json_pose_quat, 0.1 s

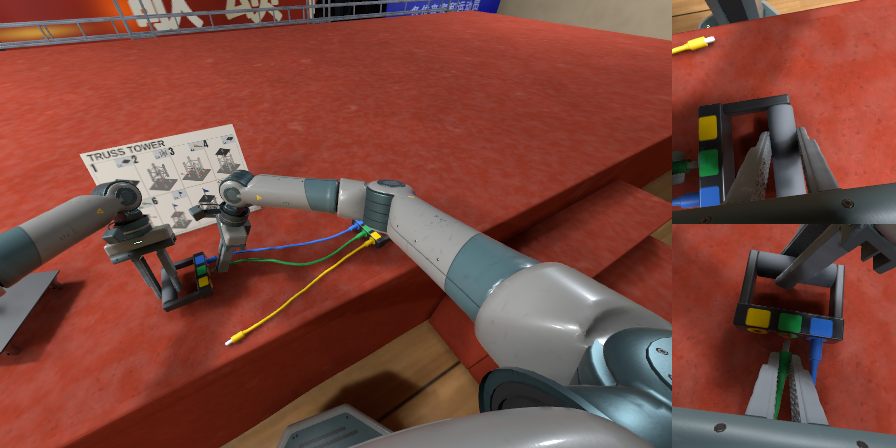R 617 160 46, -7 43 -90, 98 17 0, 14. L 581 296 41, -44 -8 -90, -17 99 0, 33. Base. Camera 134 -22 641, 66 -21 -72, -30 -95 0
{"right": {"position": [0.617, 0.160, 0.046], "rotation": [0.169, -0.626, -0.747, -0.144], "gripper": 0.014}, "left": {"position": [0.581, 0.296, 0.041], "rotation": [0.227, 0.082, -0.970, 0.020], "gripper": 0.033}, "base": [0.000, 0.000, 0.000]}

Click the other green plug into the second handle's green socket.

{"right": {"position": [0.615, 0.175, 0.047], "rotation": [0.168, -0.626, -0.748, -0.143], "gripper": 0.000}, "left": {"position": [0.582, 0.296, 0.042], "rotation": [0.227, 0.083, -0.970, 0.022], "gripper": 0.000}}
